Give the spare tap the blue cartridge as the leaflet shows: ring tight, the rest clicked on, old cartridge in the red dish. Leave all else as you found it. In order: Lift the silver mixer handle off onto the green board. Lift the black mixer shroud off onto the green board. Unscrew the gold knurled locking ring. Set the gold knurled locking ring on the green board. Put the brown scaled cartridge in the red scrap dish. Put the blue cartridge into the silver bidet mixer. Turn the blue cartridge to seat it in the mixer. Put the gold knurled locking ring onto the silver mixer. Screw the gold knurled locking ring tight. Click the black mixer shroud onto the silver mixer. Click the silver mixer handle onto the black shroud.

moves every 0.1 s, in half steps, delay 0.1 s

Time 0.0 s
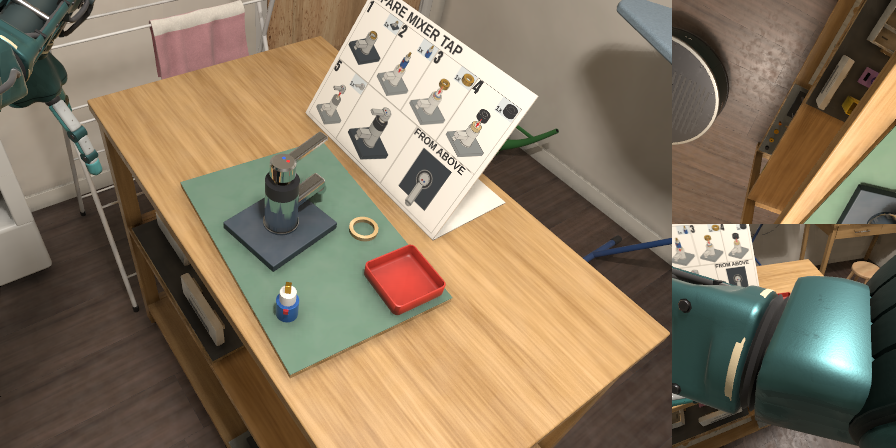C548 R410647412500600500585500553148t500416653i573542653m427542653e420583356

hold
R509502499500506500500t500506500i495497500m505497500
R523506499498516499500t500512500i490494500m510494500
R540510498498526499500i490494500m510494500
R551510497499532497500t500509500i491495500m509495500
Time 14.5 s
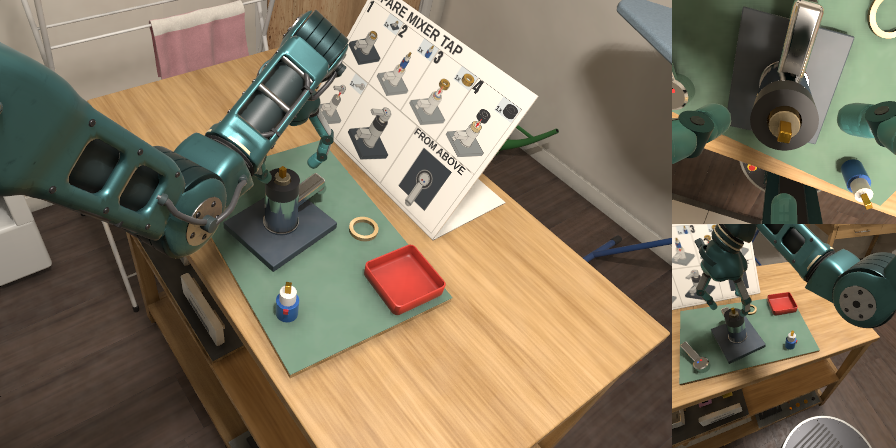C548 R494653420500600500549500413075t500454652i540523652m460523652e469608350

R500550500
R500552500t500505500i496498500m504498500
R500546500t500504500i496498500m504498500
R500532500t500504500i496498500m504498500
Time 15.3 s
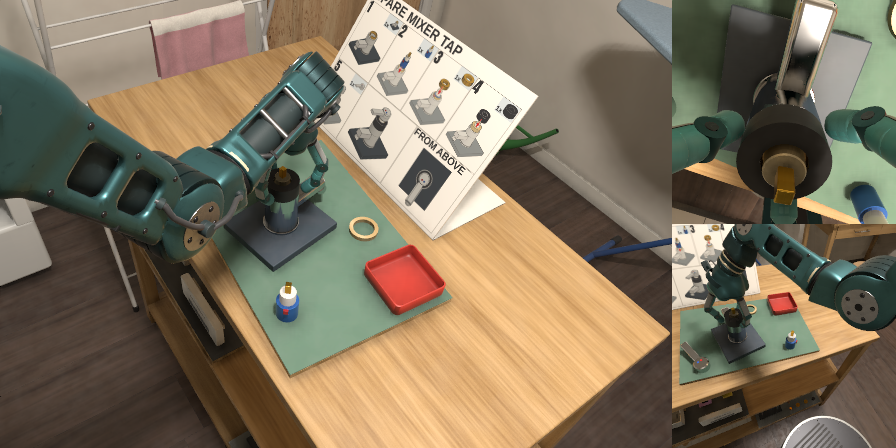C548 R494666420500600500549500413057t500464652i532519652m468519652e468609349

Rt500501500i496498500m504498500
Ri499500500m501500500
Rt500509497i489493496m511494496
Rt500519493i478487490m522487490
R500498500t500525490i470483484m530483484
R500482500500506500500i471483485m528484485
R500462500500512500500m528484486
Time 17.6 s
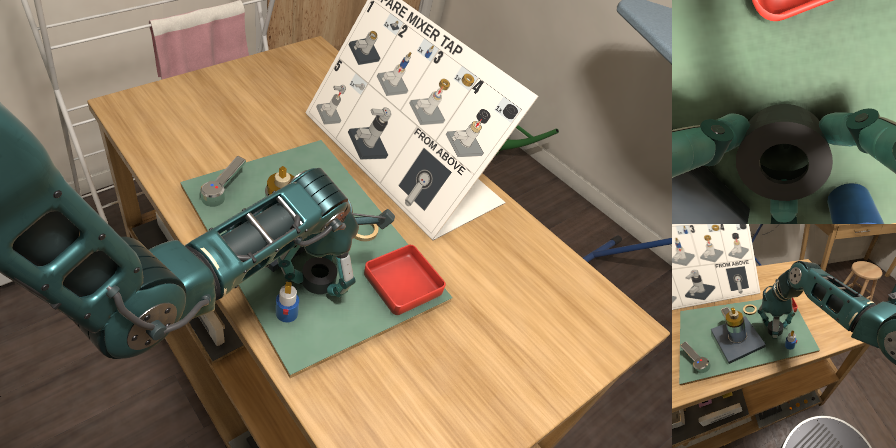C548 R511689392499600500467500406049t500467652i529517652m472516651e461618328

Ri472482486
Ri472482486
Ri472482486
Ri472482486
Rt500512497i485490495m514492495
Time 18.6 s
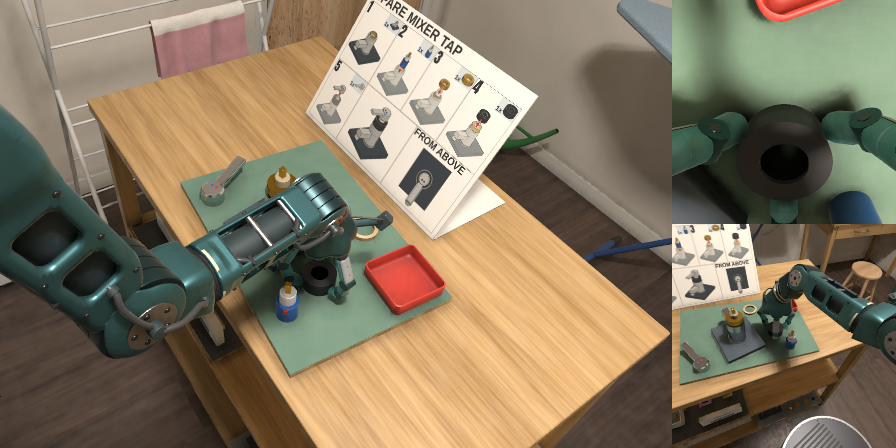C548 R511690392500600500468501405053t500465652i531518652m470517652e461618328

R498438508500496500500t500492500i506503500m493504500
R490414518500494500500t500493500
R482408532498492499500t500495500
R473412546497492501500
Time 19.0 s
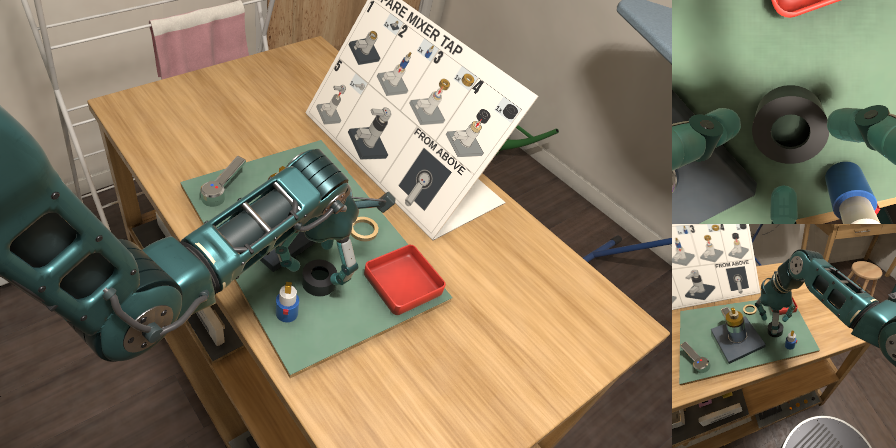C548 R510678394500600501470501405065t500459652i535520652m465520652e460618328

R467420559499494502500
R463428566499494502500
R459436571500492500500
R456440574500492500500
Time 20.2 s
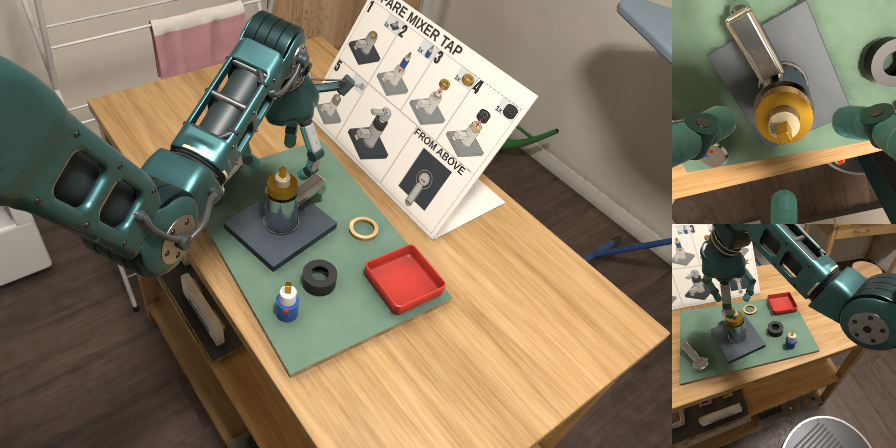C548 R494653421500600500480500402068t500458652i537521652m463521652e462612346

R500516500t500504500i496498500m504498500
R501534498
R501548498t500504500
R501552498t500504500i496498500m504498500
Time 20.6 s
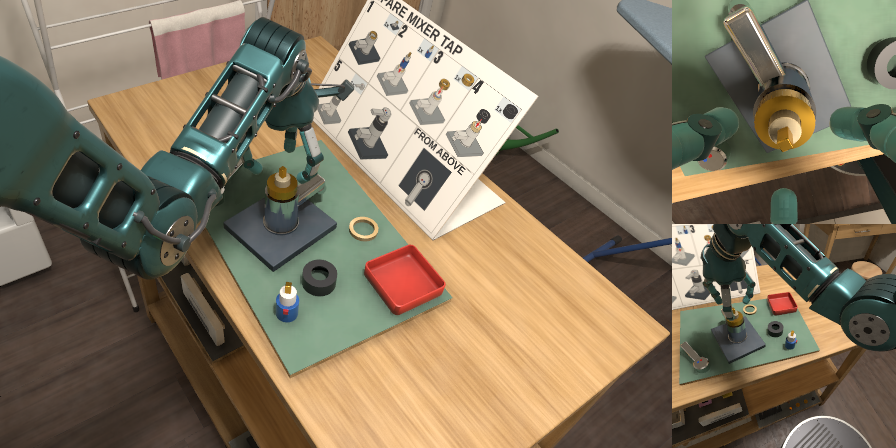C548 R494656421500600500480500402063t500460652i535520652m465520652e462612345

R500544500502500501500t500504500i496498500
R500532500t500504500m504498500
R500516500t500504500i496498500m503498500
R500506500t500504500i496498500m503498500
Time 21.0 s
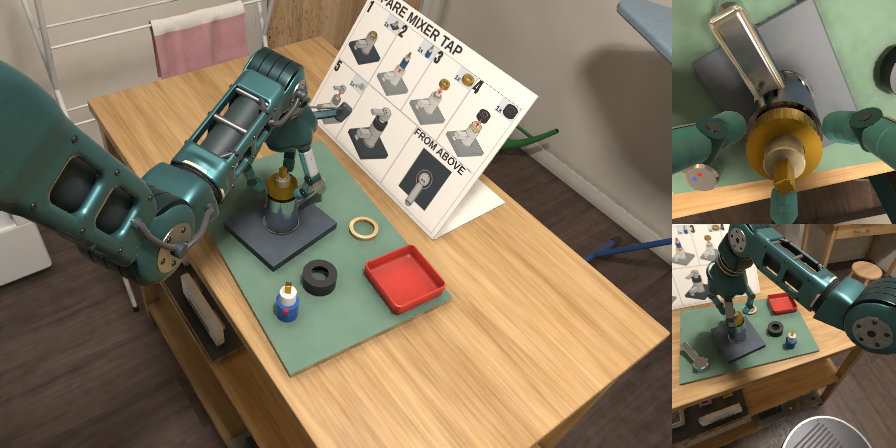C548 R494665421500600500480500402054t500465652i531518652m469518652e462613344

Rt500504500m503498500
Rt500504500i497498500m503498500
Rt500504500i496498500m503498500
Rt500500501i499500500m500500501
Rt500511496i486492494m514492494
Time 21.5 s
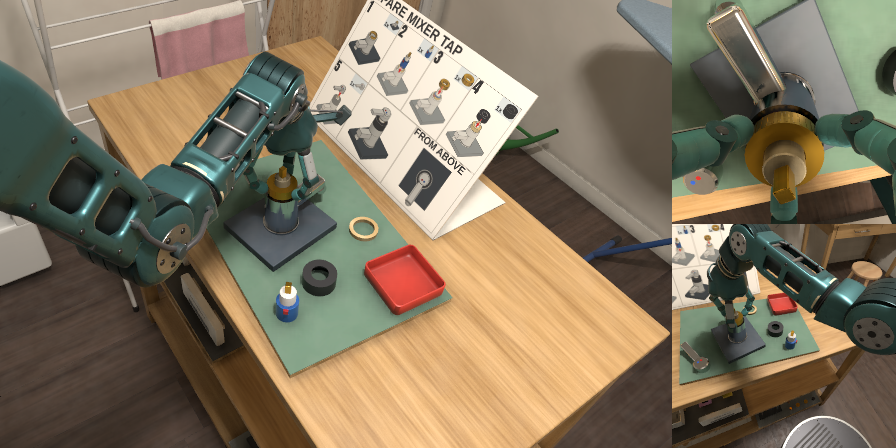C548 R494666421500600500480500402046t500469653i527516652m472516653e462613344

Rt500522490i472484485m528484485
Rt500530484i464479476m537479476
hold
Rt500528486
hold
hold
R499496497
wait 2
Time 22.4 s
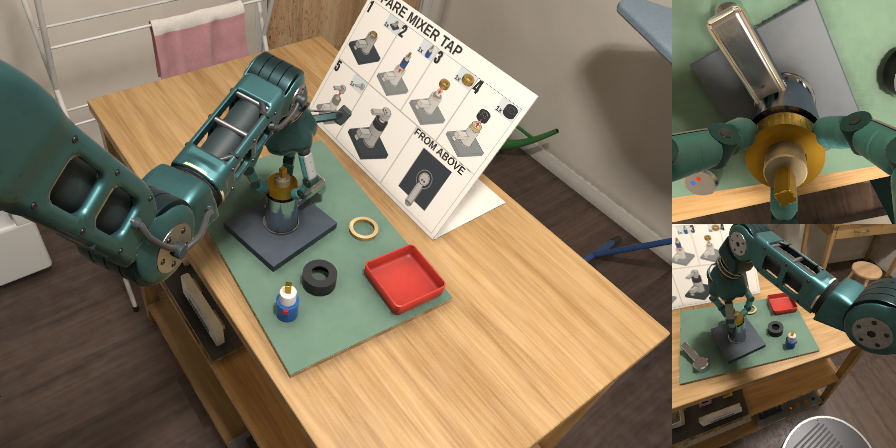C548 R494666421500600500480500402041t500472651i525515651m474515651e462613344

R499496497500466500500
R499496497500430500500
R499496496500404500500
R499496496500392500500
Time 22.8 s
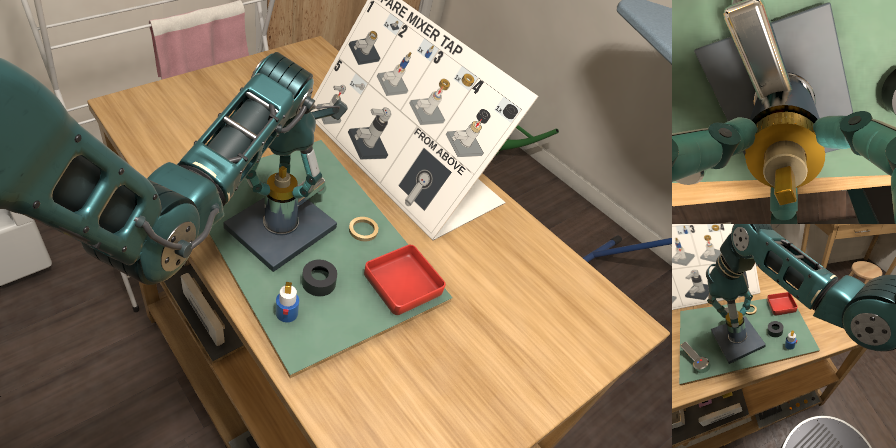C548 R494666421500600500503500400041t500472651i525515651m474515651e463612345

R499496496499384502500
R499496496499384502500
R501496496499382502500
R501496498499384502500
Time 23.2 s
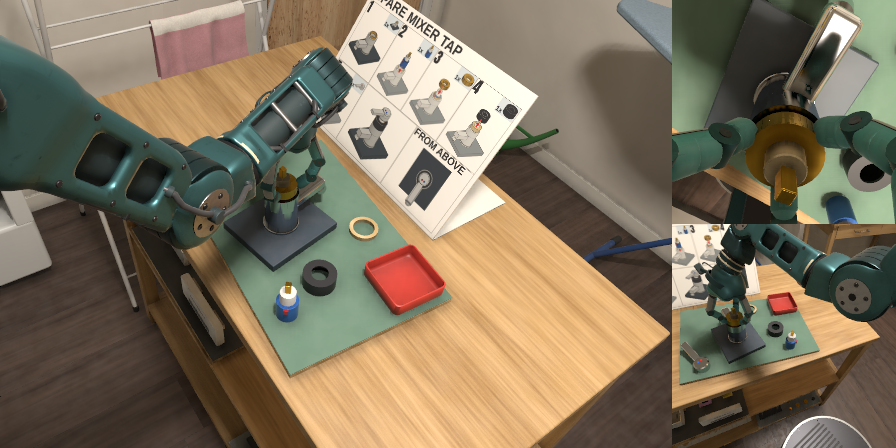C548 R494666421501600500574500432041t500472651i525515651m474515651e472605353

R501496498499388502500
R501496498500394500500
R501496498500428500500
R501496498499468502500
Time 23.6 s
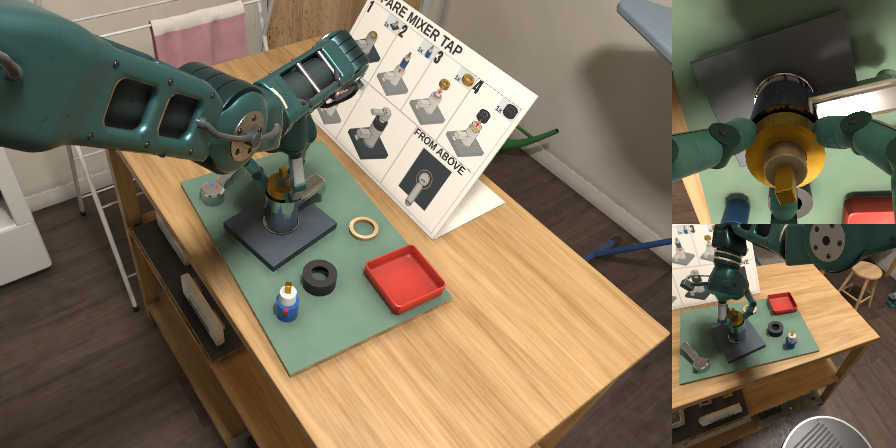C548 R494666420500600501600500506041t500472651i525515651m474515651e479591366

hold
hold
R501496498500504500500t500524489i469483482m531483482
Rt500510496i486492494m514492494
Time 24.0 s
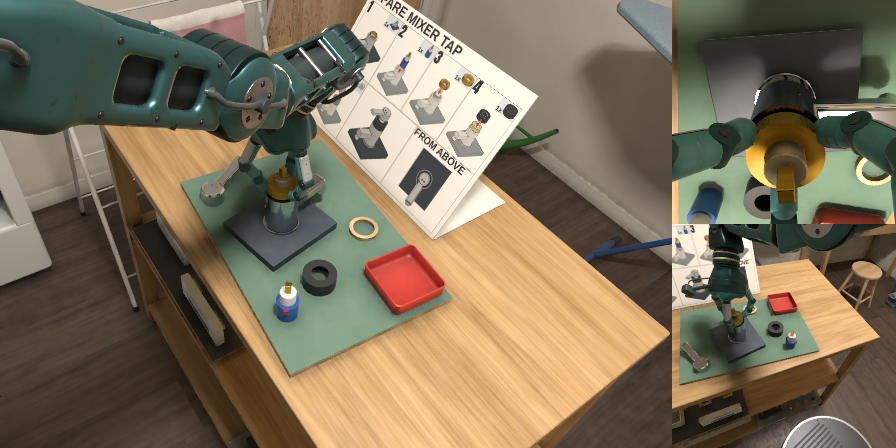C548 R494666420500600500598500520041t500472651i525515651m474515651e480587370

R501496498500504500500t500499500i500500501m500500501
Rt500499500i501500500m499500500
Rt500499500i501501500m499501500
R500496500500502500500t500499499i501501499m499501499
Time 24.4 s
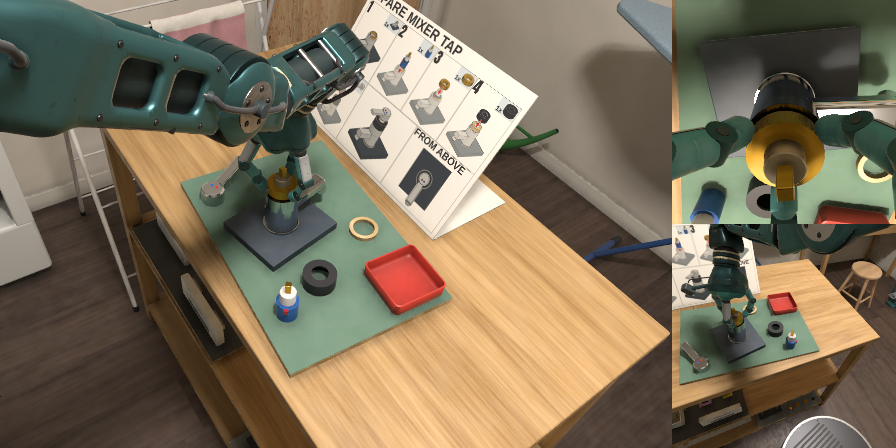C548 R494666420500600500598500517046t500470652i527516652m473516652e480588369

R500482500500512500500t500498499i501501499m498501499
R502470501500522500500t500498500m498501500
R503476499500518500500t500498500
Rt500498501i501501501
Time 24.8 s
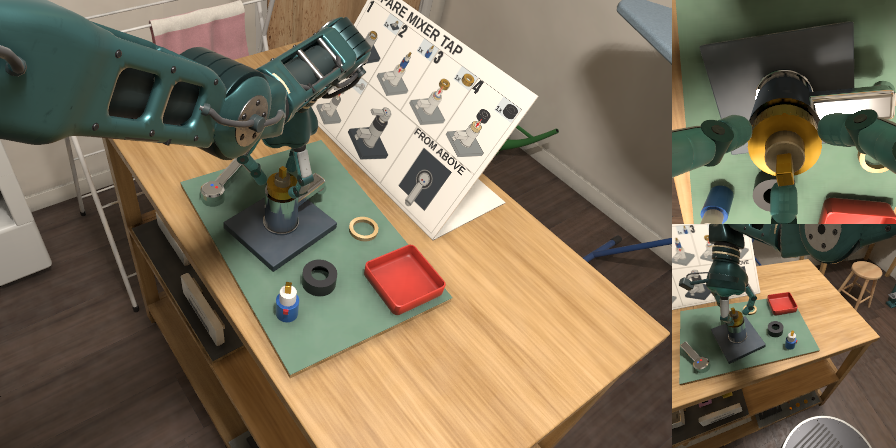C548 R494662420500600500600500509049t500468651i529517651m471517651e479591366

Rt500497501i502501501m499501501
hold
hold
hold
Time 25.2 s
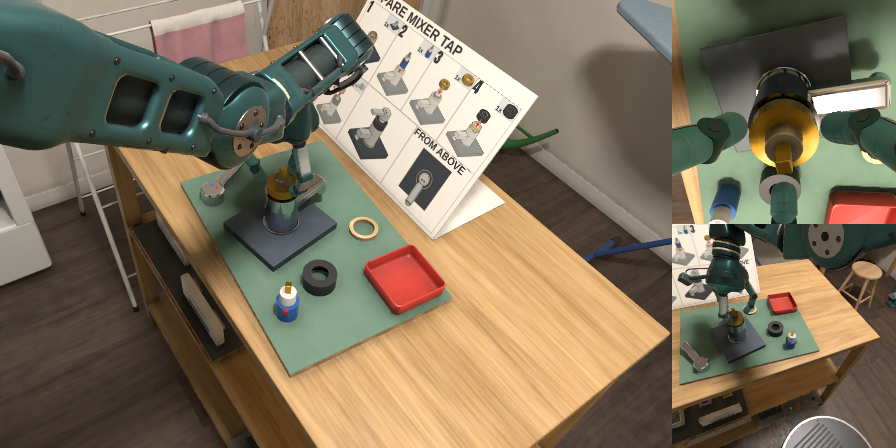C548 R494661420500600500600500506054t500465652i530518652m469518652e478592365

hold
R499502502
hold
hold
hold
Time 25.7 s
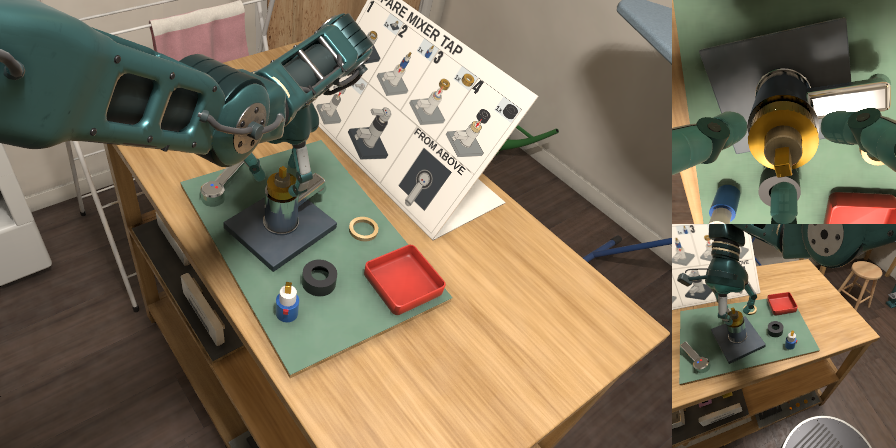C548 R494661421500600500600500506054t500465652i531518652m469518653e478592366

Rt500508500i493496500m507496500
hold
hold
hold
hold
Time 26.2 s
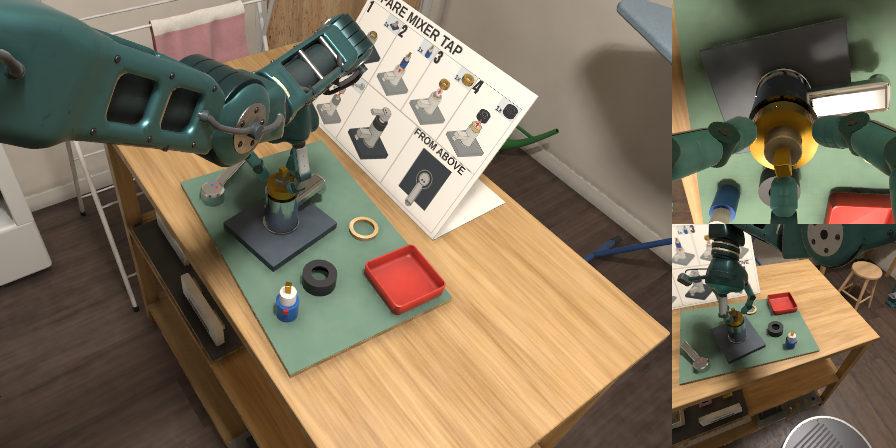C548 R494661421500600500600500506040t500472652i525514652m475514653e478592366

hold
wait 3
R501500498500512500500
R501500498500530500500
R501502498500564500500
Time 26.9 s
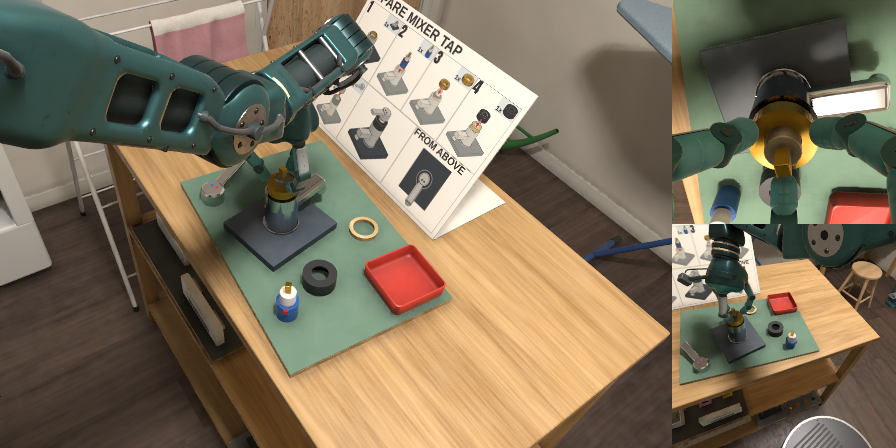C548 R494661421500600500600500503038t500473652i524514652m476514653e478592365

R500502500500588500500
R498508499500566500500
R498514499500522500500
R500512500500478500500
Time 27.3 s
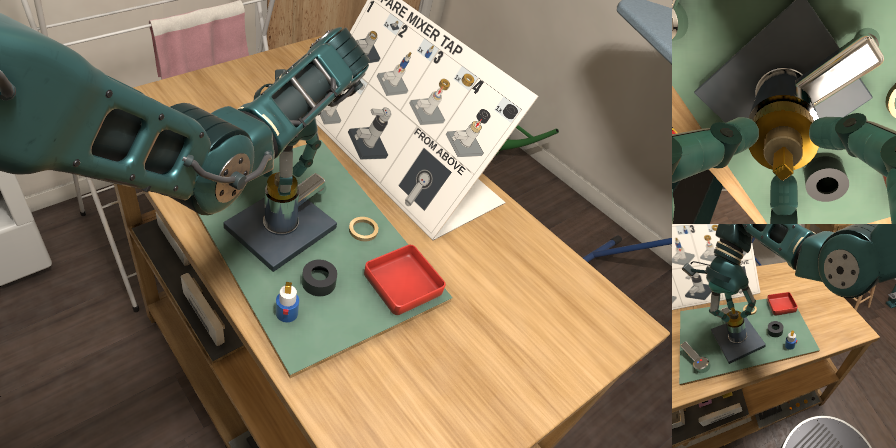C548 R494662420500600500590500457038t500473652i524514652m476514653e475601357

R500508500500446500500
R499508502500414500500i501500501
R499504502498404499500t500500501i502501502m501499500
R498496499497446501500
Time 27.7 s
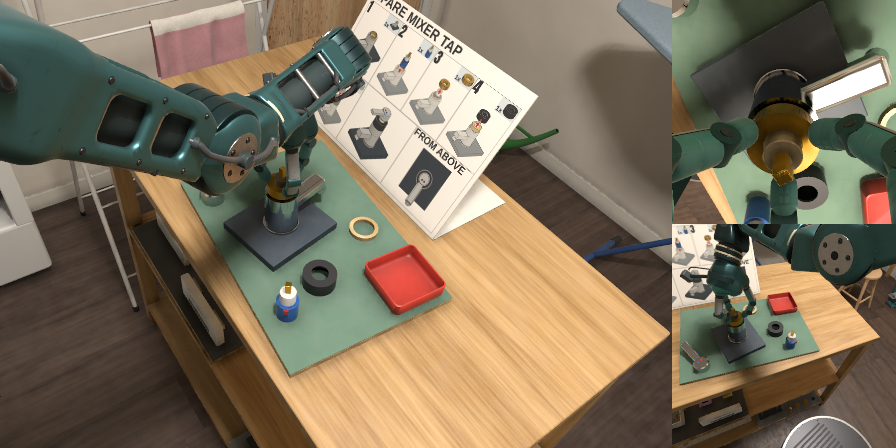C548 R495663420501600501599500488038t500472652i523513652m476514653e478595363

R498488499499506502500t500501501i503502503
R501490498500562500500i500500501m502499499
R501494496500596500500i499499499m501500500
R497498495500612500500t500500499
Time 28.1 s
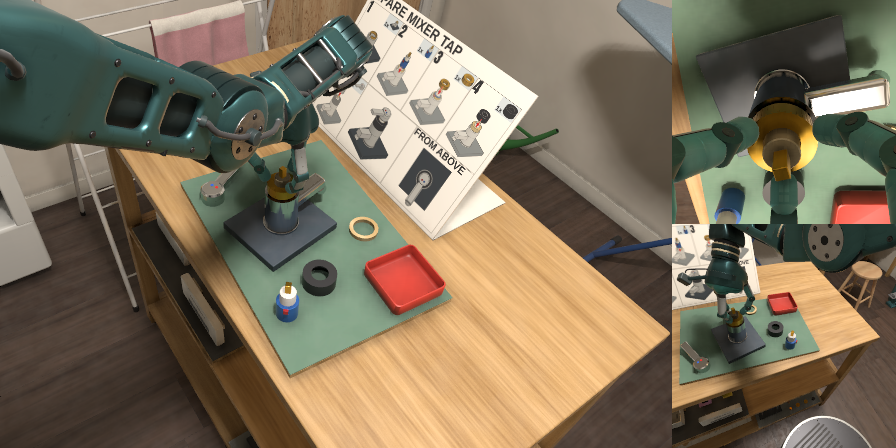C548 R495662421501600500600499493039t500473653i526515655m477513652e478595363

R499500497500616500500m499500500
R497500501500616500500
R497502501500614500500
R498502499500614500500
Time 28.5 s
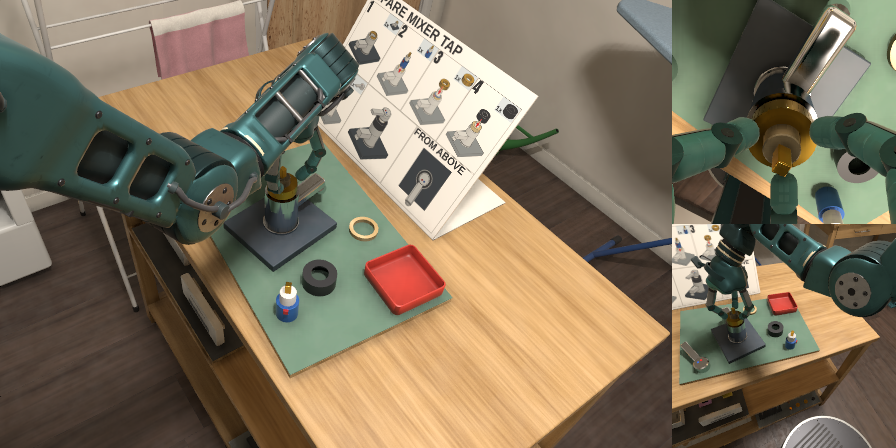C548 R495661420500600499563499422037t500473652i524514653m477513652e471607351

R498502499502604501500
R500508500503554499500
R500516500501492498500
R500514500498436499500
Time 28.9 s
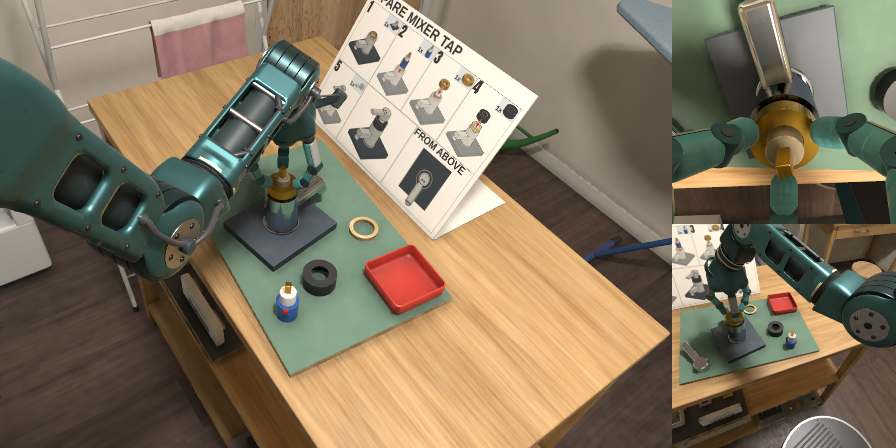C548 R494662421500600500502500400038t500473652i524514653m477513652e464612345

R500508500498402499500
R500508500500386500500t500499500i499499499m499500501
R502506501499382502500t500499501
R502506501499382502500t500498501m499501502
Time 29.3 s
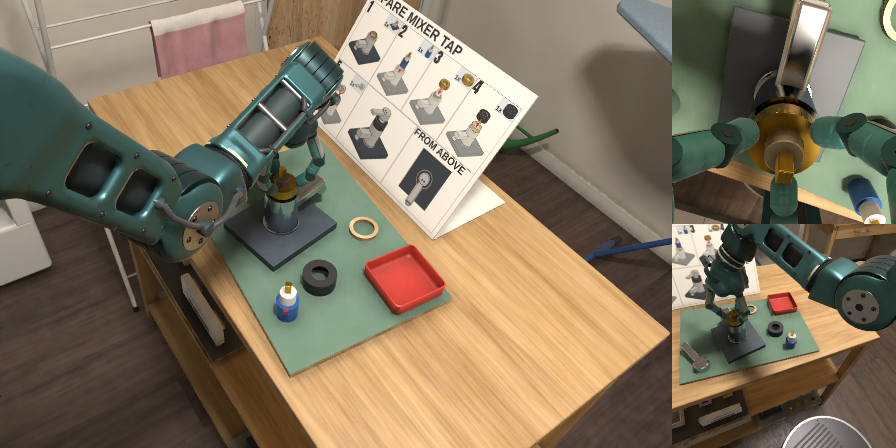C548 R494663420501600500557499418038t500473652i524514653m476514652e469608350

R500506500499382502500
R500506500499382502500t500499501i499499500m500500502
R500504500497392501500i499499501
R499496497497444501500t500501500i501500501m501499499
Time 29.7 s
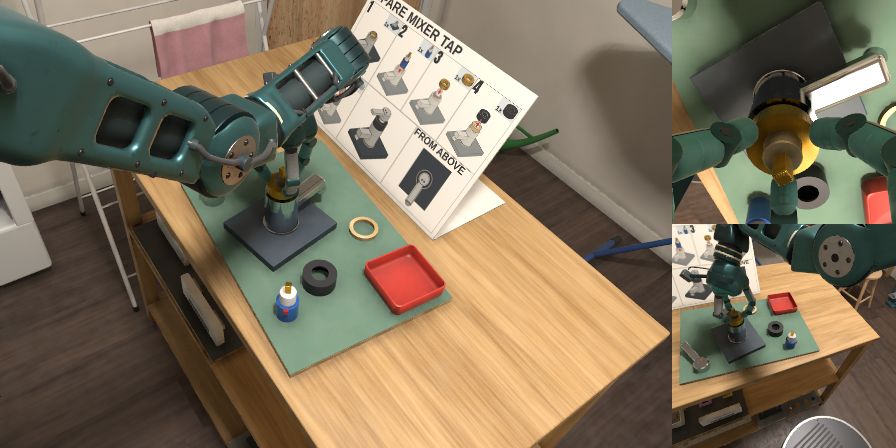C548 R495663421501600501599499488039t500472653i523513652m475514653e477595363

R499488497497506501500m503499497
R499490497499564502500t500502499
R501494498500598500500t500501499
R497500495500612500500m499500501
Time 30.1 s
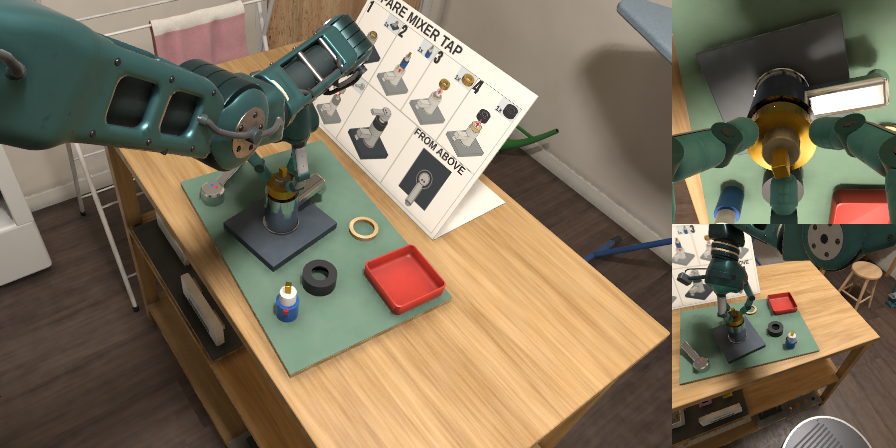C548 R495661421500600500600500493037t500473653i524514653m478513652e478595364

R499500497500614500500t500499500
R498500499502614501500
R497500501500614500500
R497502501500616500500
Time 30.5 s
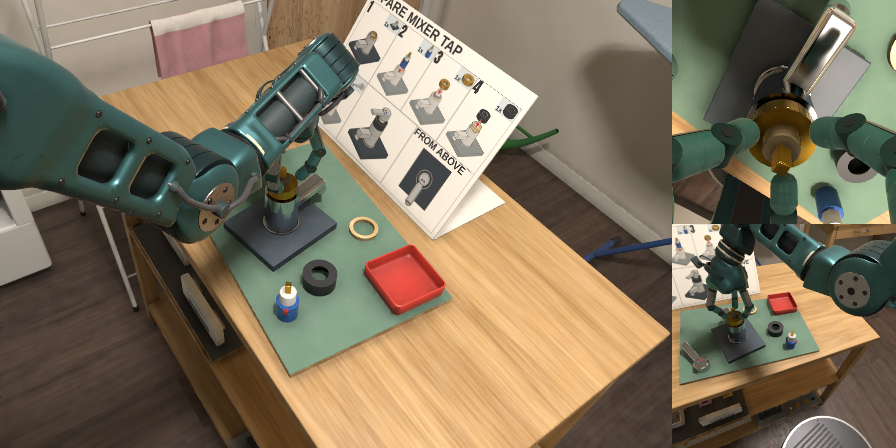C548 R495661420500600500563500422037t500473652i524514653m477513652e471607351

R497502501501606498500
R498510499503554499500
R500516500503490499500
R501516498498434499500
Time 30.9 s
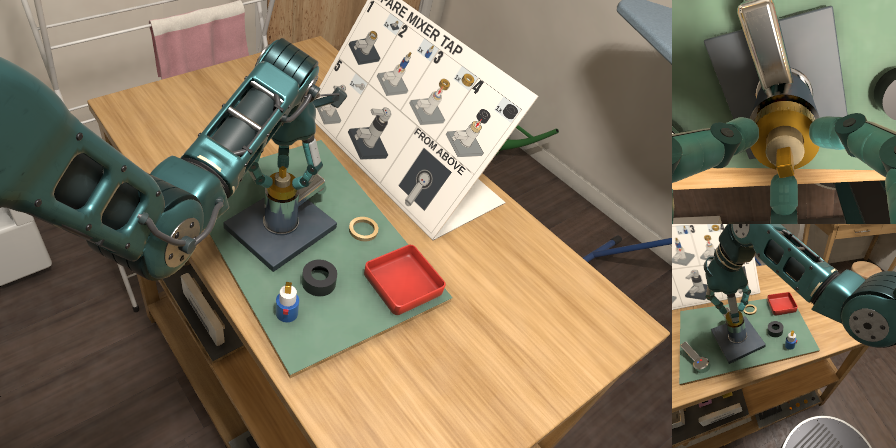C548 R494662421500600500502500400038t500473652i524514653m477513652e464612345

R501508498498402499500
R502508501499386502500m499500500
R501508503499382502500t500500501
R499508502499382502500i502501501
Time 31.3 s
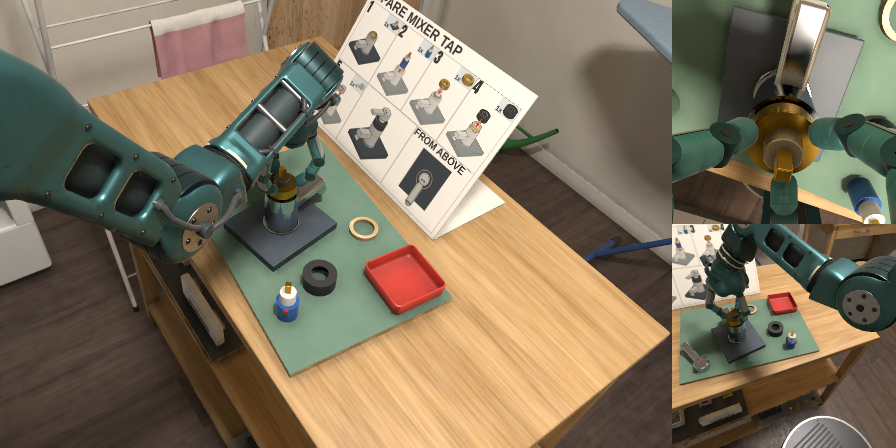C548 R494663420501600500557500418037t500473652i523513652m476514652e469608350

R500506500499382502500t500501501i503502502
R500506500497382501500i504502502m500500501
R500504500497392501500
R499496497497444503500t500499499i498499499m502499500
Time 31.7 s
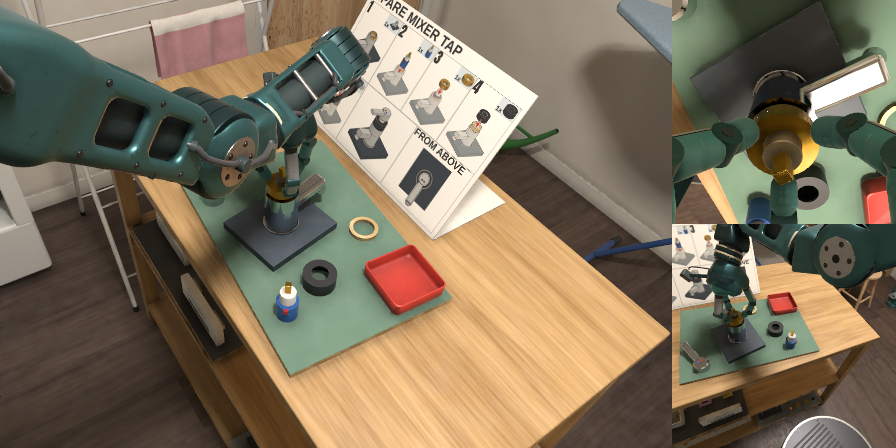C548 R494663421501600501599499488040t500473653i525514653m475514652e477596363

R499488497497498501500m503498499
R499490497497516501500t500498499m504498499
Rt500499500m501499499
R499498497500502500500t500500501m499500500
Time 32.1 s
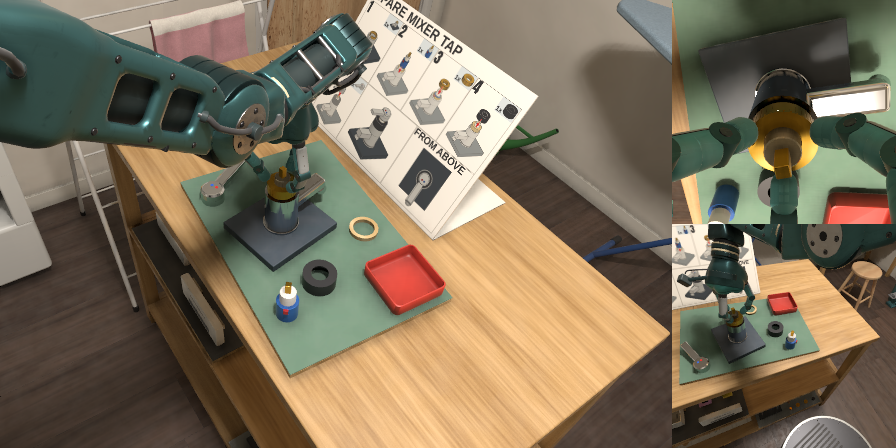C548 R494661420500600500600500505037t500472652i524514653m478513652e478592366

R500498500
Rt500501500
hold
hold
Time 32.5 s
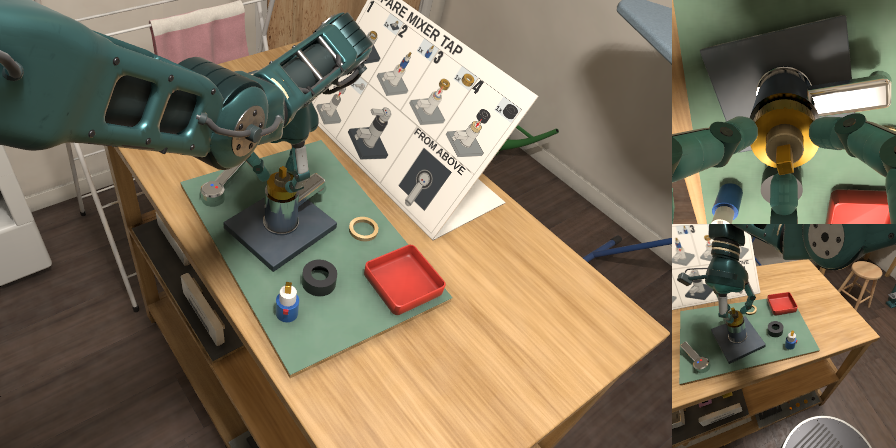C548 R494661420500600500600500505038t500472653i523514653m477513652e478592366

R500502500500546500500
R500502500500592500500
R499502497500614500500
R499500497500614500500
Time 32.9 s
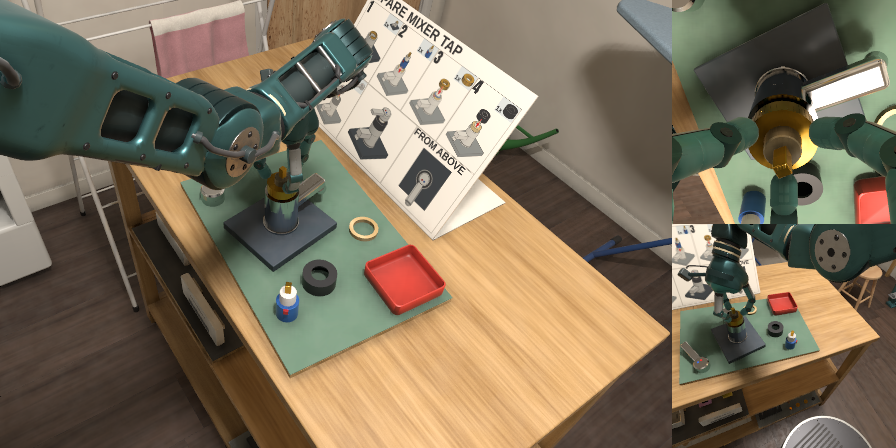C548 R495661421500600499596500474037t500473652i523514653m477513652e476598360

R499500497502616501500
R498502499503616499500
R497502501501616498500
R497502501500604500500
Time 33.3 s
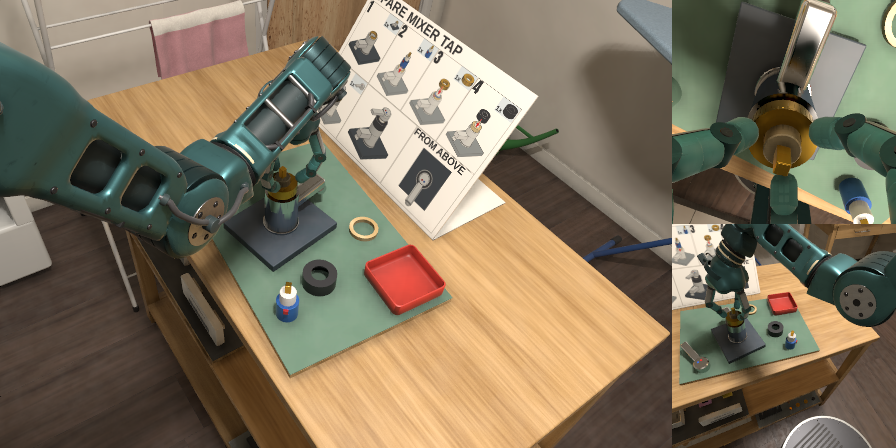C548 R495661420500600500545500411037t500473652i523514653m477513652e468609349

R499508502502552501500
R500516500501492498500
R501516498499436497500
R501510498498402499500i501501500
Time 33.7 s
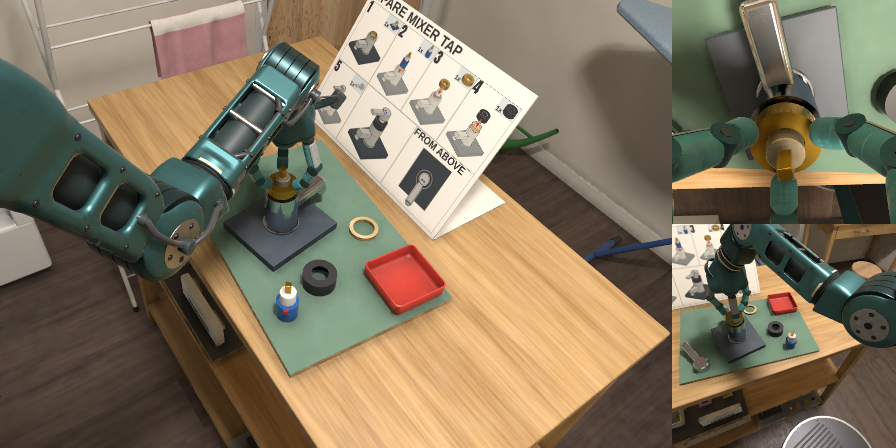C548 R494663421500600500508500400037t500473652i523513652m477513652e464612345

R502510501499386502500i502501501m499501501
R502510501499382502500i503502502m498501502
R500508500499380502500t500501501i504502503m498501502
R500508500499382502500i505503504m498501502
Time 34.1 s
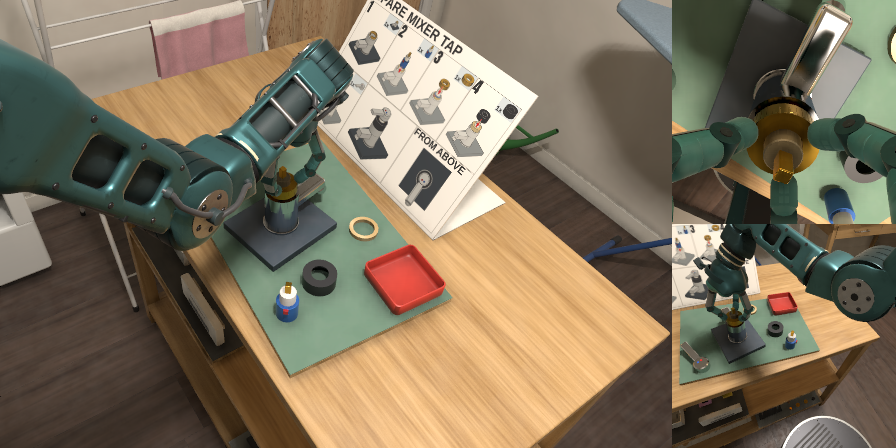C548 R494663420501600500573499432037t500472652i523513651m477514652e472605353

R500510500497382503500t500502501i506503504m497502502
R500508500497392503500
R498500499497444503500t500500499i502501500m501500499
R498492499497506501500t500500498i502501498m503499498
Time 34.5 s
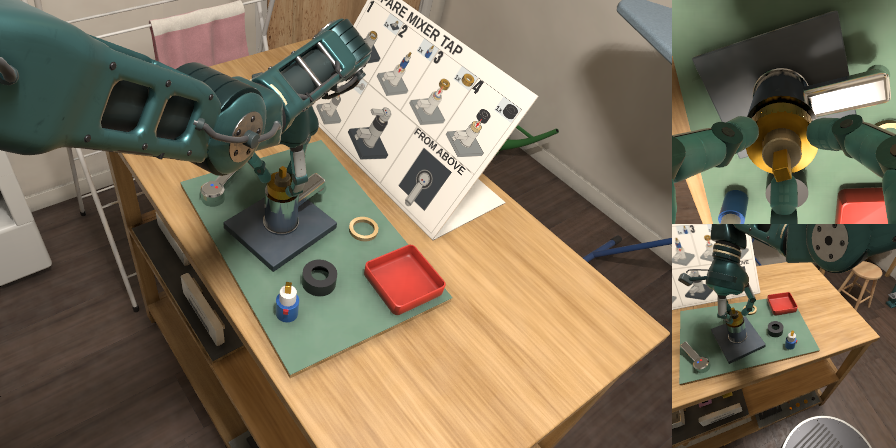C548 R495663421501600501600499506040t500473653i524514654m474515654e479591366

R501492498500562500500t500500497i498499497m505497496
R499494496500596500500
R497498495499612502500t500500501m500500499
R497498497500614500500m498501502
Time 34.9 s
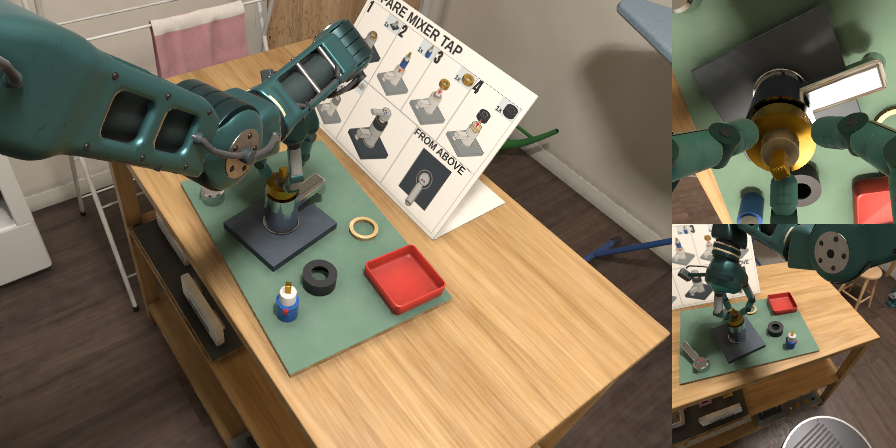C548 R495662421501600500596499474037t500473651i524514652m478512651e476598360

R498500499500614500500
R497502501500616500500
R497502501502616501500
R498502499503604499500i499500501
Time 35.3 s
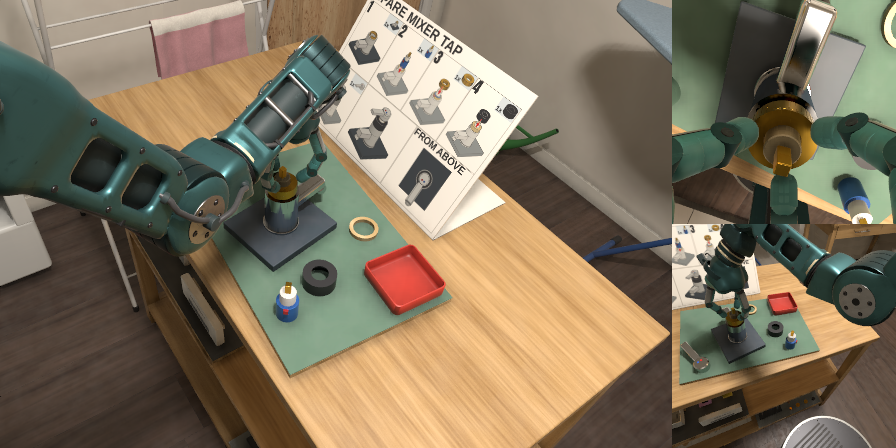C548 R495661420500600499546499411039t500473652i524514652m476514653e468609349

R499508497503552499500
R500516500500492500500
R500516500498436499500
R502510501498402499500
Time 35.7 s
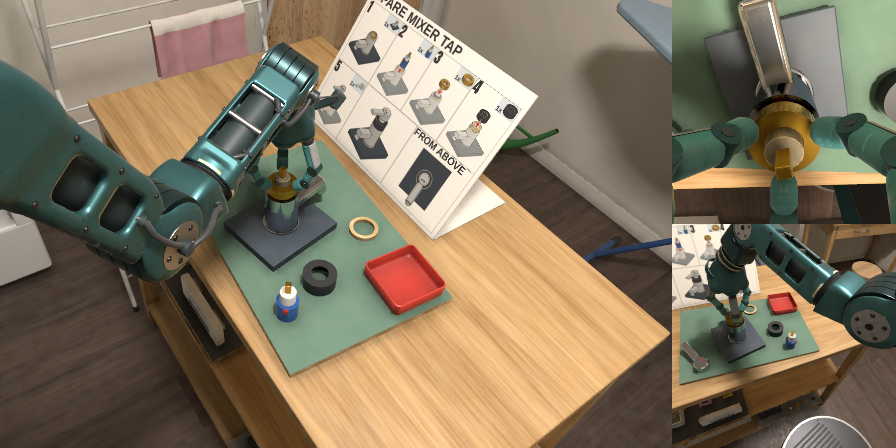C548 R494663420500600500508500400038t500473652i524514653m476514653e464612345

R502510501500386500500
R502508501499382502500m500500499
R499508502499382502500
R499508502497382501500i501501500m501499499
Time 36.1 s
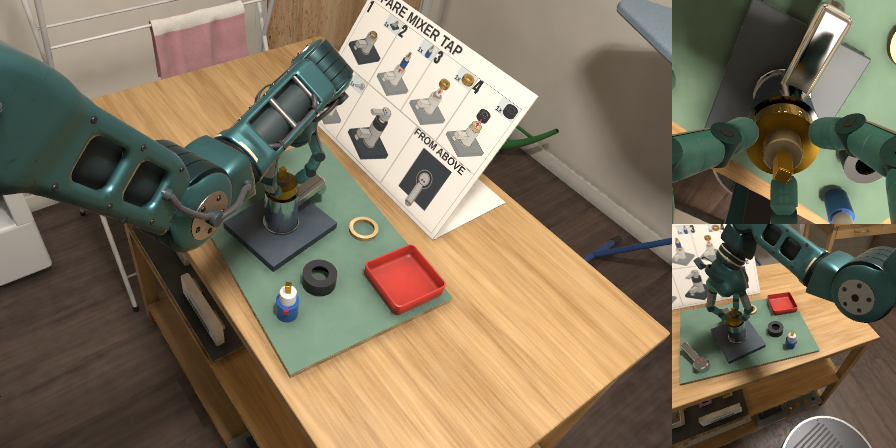C548 R494663420501600501573499432038t500473652i523513652m476514653e472606352

R500508500497382501500
R500506500497392503500
R498496499497444503500m501499501
R498488499497506501500i500500501
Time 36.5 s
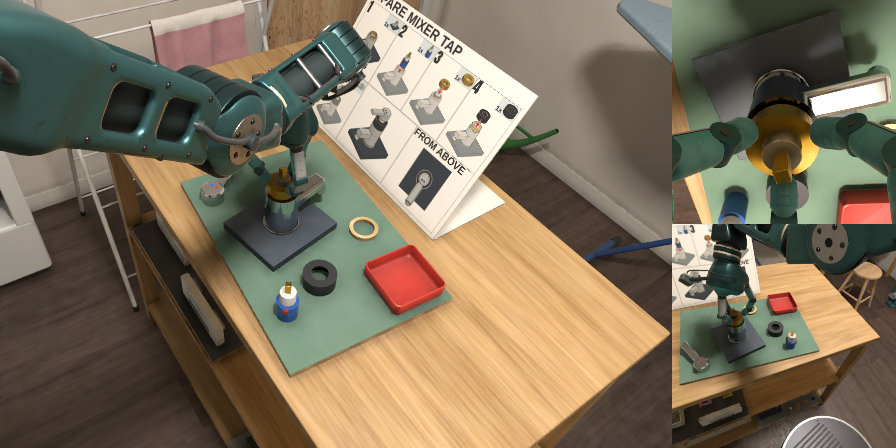C548 R495663421501600501600499505039t500472652i524514652m476514652e479591366

R499490497498562499500m502499502
R501494496500596500500m501499501
R497500495500612500500i499500500m500500499
R497500497500614500500
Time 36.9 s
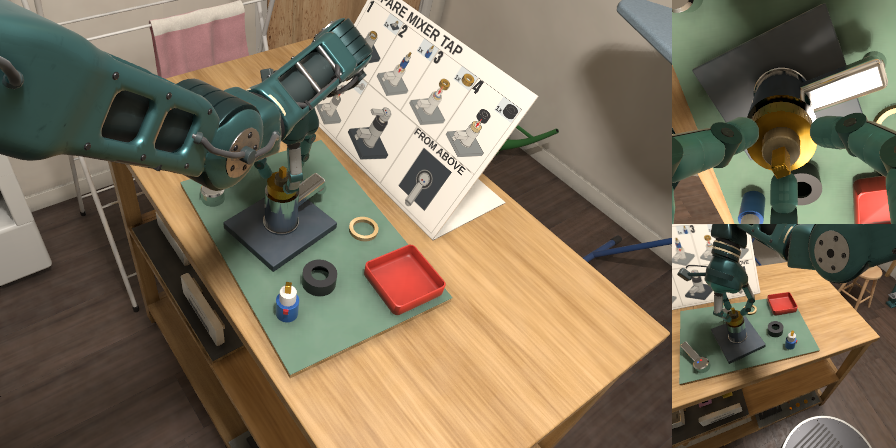C548 R495661421501600500596499474038t500473652i524514653m477513654e476598360

R498500499500614500500
R499502502502616501500
R497502501502616501500
R498502499500604500500
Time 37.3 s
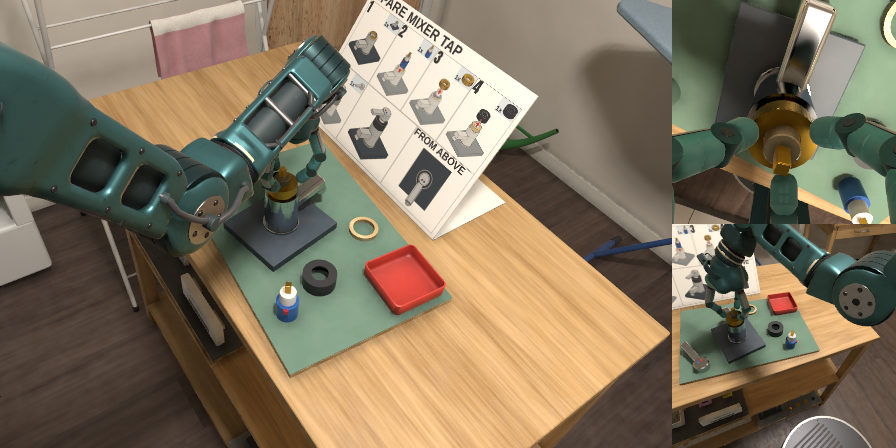C548 R495661420500600499546499411038t500473653i524514653m477513652e468609349

R498508499501552498500
R498516499501490498500
R500516500500436500500
R500510500500402500500
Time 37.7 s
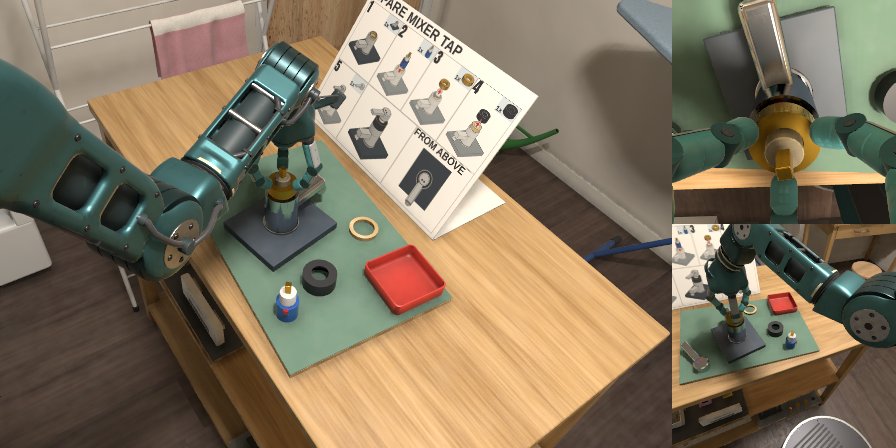C548 R494663420500600500508500400038t500473653i524514653m477514652e464612345

R500510500499386502500m499500501
R502510501497382501500
R500508500497382501500i501500500m499501502
R500508500499382502500
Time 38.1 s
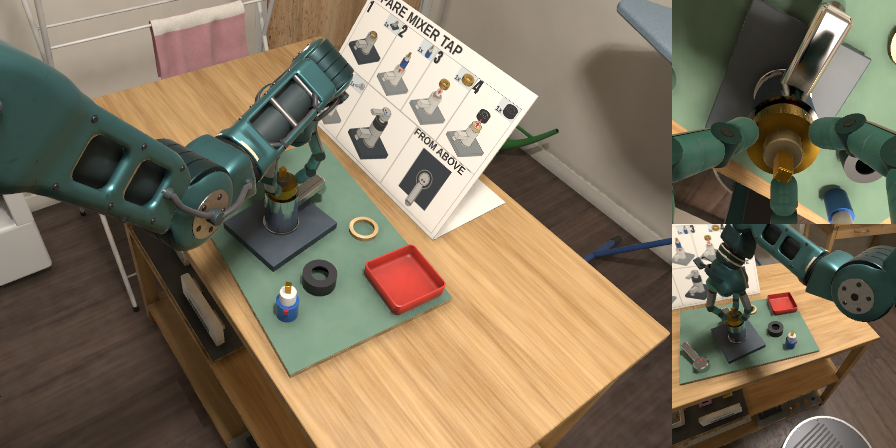C548 R494663420501600500573499432038t500473652i523513652m476514652e472605353

R500508500499382504500i502501501
R500506500497392503500
R498498499497444501500
R498490499497498501500i499500500m501499499
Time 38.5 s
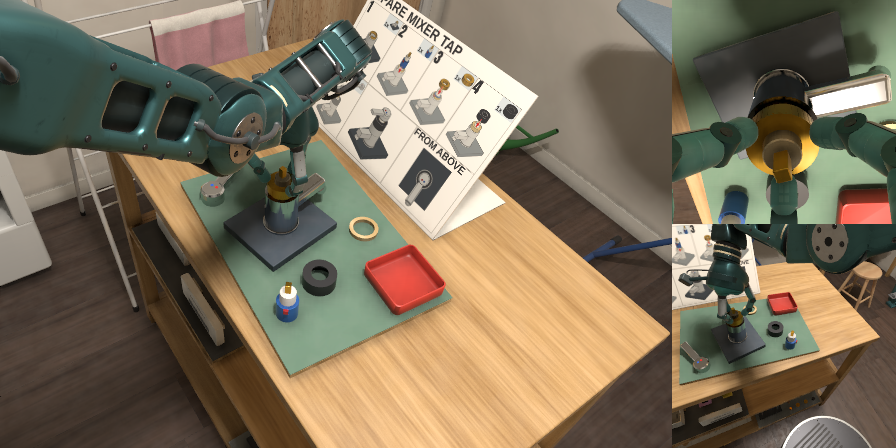C548 R495663421501600501600499506039t500472652i524514652m475514653e479591366

R499490497499516502500m503498497
hold
Rm501500499
Rm499501501
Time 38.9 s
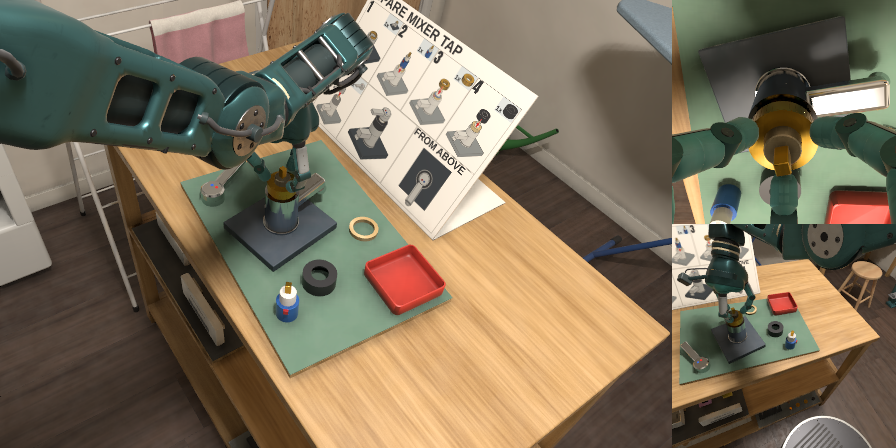C548 R494661420500600500600500505037t500473652i524514653m478513651e478592365

R499500502500508500500
R501500503500546500500
R502500501500588500500
R499500497500610500500
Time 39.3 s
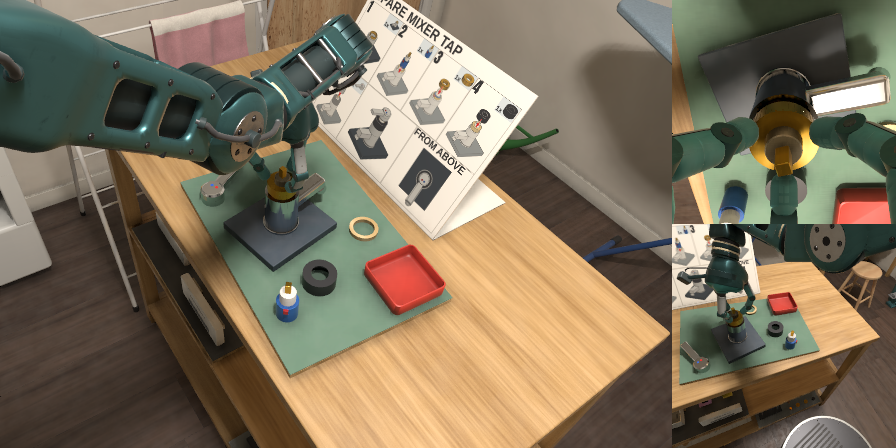C548 R494661421500600500600500492038t500473653i524514653m476514652e478595363

R497500497500614500500
R499500497500616500500
R498502499500616500500
R497502501501616498500
